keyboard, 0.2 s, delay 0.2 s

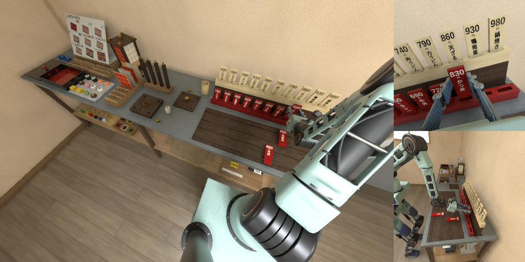R 561 583 498, 37 35 86, 92 0 -39, 41. Base. Camera 718, 0 85 53, 100 0 0

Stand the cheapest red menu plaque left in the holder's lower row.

> a1 f6 s2 e1 l1 x9
